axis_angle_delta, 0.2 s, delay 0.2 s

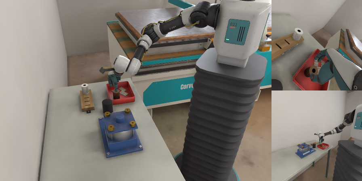R 237 -588 87, 0 0 -100, -54 -84 0, 52, tips 15 13 124, 24 80 125, 6 81 125, -10 40 66, -21 40 59. Base. Camera 1114 103 754, -72 -44 -53, -52 86 -1

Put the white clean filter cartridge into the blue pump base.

position: 3.3 -8.0 2.1; rotation: 0.01 0.00 1.00 14.0; gripper: 5.3; thumb: 0.0 0.0 0.0; index: 0.0 0.0 0.0; middle: 0.0 0.0 0.0; ring: 0.0 0.0 0.0; little: 0.0 -0.1 0.1
base: 0.0 0.0 0.0
